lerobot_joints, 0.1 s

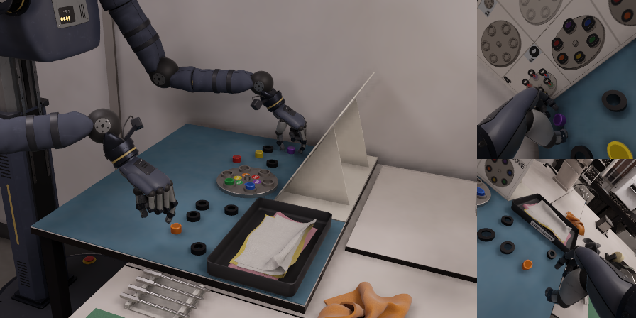R joints 13 43 -33 108 21 -62 38, 503 -250 74, 0 0 -100, 100 5 0, 27, tips 15 18 124, 15 76 126, 6 44 74, -10 41 66, -22 39 60. L joints 21 14 4 70 10 -55 -7, 615 359 17, 0 9 -100, -100 -5 0, 27, tips 15 -17 125, 15 -76 125, 6 -44 74, -10 -40 66, -21 -39 60. Torso joints 771. Base. Camera 1059 -1116 670, -35 84 -41, 92 40 2
{"right_j1.pos": 12.8, "right_j2.pos": 43.0, "right_j3.pos": -33.3, "right_j4.pos": 107.7, "right_j5.pos": 20.7, "right_j6.pos": -62.3, "right_j7.pos": 38.1, "right_grip.pos": 28, "right_thumb_x.pos": 15.2, "right_thumb_y.pos": 18.3, "right_thumb_z.pos": 124.1, "right_index_x.pos": 15.4, "right_index_y.pos": 76.1, "right_index_z.pos": 125.5, "right_middle_x.pos": 6.4, "right_middle_y.pos": 43.5, "right_middle_z.pos": 74.2, "right_ring_x.pos": -9.9, "right_ring_y.pos": 40.5, "right_ring_z.pos": 66.2, "right_little_x.pos": -21.6, "right_little_y.pos": 39.1, "right_little_z.pos": 59.7, "left_j1.pos": 21.1, "left_j2.pos": 13.6, "left_j3.pos": 4.0, "left_j4.pos": 70.4, "left_j5.pos": 10.4, "left_j6.pos": -55.4, "left_j7.pos": -7.0, "left_grip.pos": 28, "left_thumb_x.pos": 14.6, "left_thumb_y.pos": -17.4, "left_thumb_z.pos": 124.6, "left_index_x.pos": 15.3, "left_index_y.pos": -75.6, "left_index_z.pos": 125.3, "left_middle_x.pos": 6.2, "left_middle_y.pos": -43.9, "left_middle_z.pos": 74.3, "left_ring_x.pos": -9.8, "left_ring_y.pos": -40.2, "left_ring_z.pos": 66.1, "left_little_x.pos": -21.5, "left_little_y.pos": -38.9, "left_little_z.pos": 59.5, "t1.pos": 770.7, "forward.pos": 0.0, "left.pos": 0.0, "turn_left.pos": 0.0}

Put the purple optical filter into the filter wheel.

{"right_j1.pos": 12.8, "right_j2.pos": 43.0, "right_j3.pos": -33.3, "right_j4.pos": 107.6, "right_j5.pos": 20.7, "right_j6.pos": -62.3, "right_j7.pos": 38.1, "right_grip.pos": 27, "right_thumb_x.pos": 15.3, "right_thumb_y.pos": 17.7, "right_thumb_z.pos": 124.1, "right_index_x.pos": 15.4, "right_index_y.pos": 76.9, "right_index_z.pos": 125.2, "right_middle_x.pos": 6.4, "right_middle_y.pos": 43.1, "right_middle_z.pos": 74.6, "right_ring_x.pos": -9.9, "right_ring_y.pos": 40.5, "right_ring_z.pos": 65.6, "right_little_x.pos": -21.4, "right_little_y.pos": 39.2, "right_little_z.pos": 59.7, "left_j1.pos": 21.1, "left_j2.pos": 13.5, "left_j3.pos": 4.0, "left_j4.pos": 70.5, "left_j5.pos": 10.4, "left_j6.pos": -55.5, "left_j7.pos": -7.0, "left_grip.pos": 20, "left_thumb_x.pos": 15.6, "left_thumb_y.pos": -23.4, "left_thumb_z.pos": 124.6, "left_index_x.pos": 15.3, "left_index_y.pos": -70.6, "left_index_z.pos": 125.3, "left_middle_x.pos": 6.2, "left_middle_y.pos": -44.0, "left_middle_z.pos": 74.3, "left_ring_x.pos": -9.8, "left_ring_y.pos": -40.2, "left_ring_z.pos": 66.0, "left_little_x.pos": -21.3, "left_little_y.pos": -39.0, "left_little_z.pos": 59.3, "t1.pos": 770.7, "forward.pos": 0.0, "left.pos": 0.0, "turn_left.pos": 0.0}
